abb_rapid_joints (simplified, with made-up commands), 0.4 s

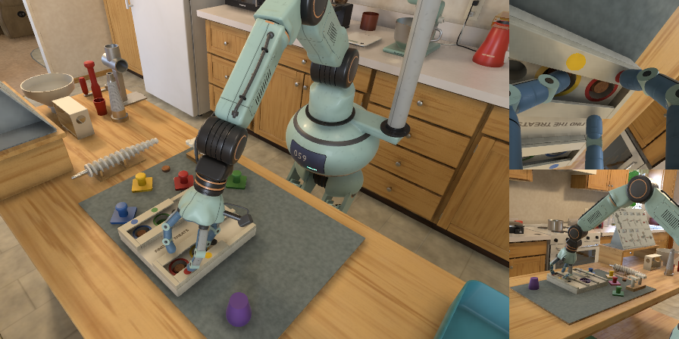R joints -11 38 85 -14 25 22, 646 114 59, 42 1 -91, 91 0 42, 55, tips 0 -35 146, 31 18 146, -31 18 147. Torso joints 269. Base. Camera 894 508 626, -59 -53 -61, -68 73 3
MoveAbsJ [-11.3,37.8,85.4,-13.6,25.0,22.0], v10, fine, tool0;
g_MoveTo 54.8;
Set_thumb [0.0,-34.6,146.3];
Set_index [31.3,17.9,146.2];
Set_middle [-30.8,17.9,146.5];
Set_torso [269.1];
Set_base [0.0,0.0,0.0];

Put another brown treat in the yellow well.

MoveAbsJ [-10.8,37.9,85.4,-13.1,24.8,20.9], v20, fine, tool0;
g_MoveTo 57.5;
Set_thumb [0.0,-38.7,147.3];
Set_index [31.5,17.9,146.2];
Set_middle [-30.8,18.0,146.5];
Set_base [-0.2,-0.1,0.0];
